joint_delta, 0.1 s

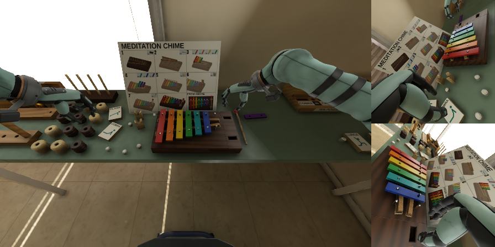R joints 83 68 -54 94 118 -72 7, 598 -176 896, -2 1 -100, 55 84 0, 35, tips 13 16 104, 17 63 105, 3 64 105. L joints 67 105 -41 120 122 -61 20, 492 302 949, 0 0 -100, -82 58 0, 17, tips 12 -19 105, 12 -60 106, 5 -37 62. Torso joints 133. Base. Head 0 34. Camera 227 1 1234, 64 0 -77, 0 -100 0

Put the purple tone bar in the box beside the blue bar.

R485532493510448533564501t500501500i500501500m500500500 L500500500500500500500501t500500500i500500500m500500500 B500500500 E500500
